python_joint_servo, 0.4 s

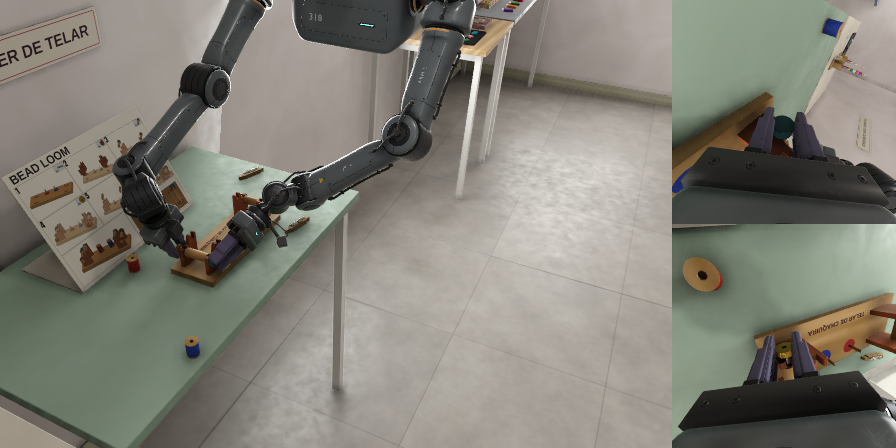R joints 43 3 6 28 -56 -96 -40, 518 -236 59, -38 -1 -92, -92 -1 38, 23. L joints 34 2 -99 60 36 -37 -21, 515 -118 57, 83 -31 -47, 50 2 87, 29. Torso joints 701. Base. Camera 1431 608 952, -75 -34 -57, -43 90 1
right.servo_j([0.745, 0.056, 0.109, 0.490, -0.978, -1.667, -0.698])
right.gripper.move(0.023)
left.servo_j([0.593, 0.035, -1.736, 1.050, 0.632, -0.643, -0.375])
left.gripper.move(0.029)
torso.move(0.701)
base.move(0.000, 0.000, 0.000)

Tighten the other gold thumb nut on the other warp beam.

right.servo_j([0.648, 0.049, 0.138, 0.678, -1.116, -1.668, -0.585])
right.gripper.move(0.035)
left.servo_j([0.602, 0.069, -1.666, 1.120, 0.498, -0.688, -0.359])
left.gripper.move(0.041)
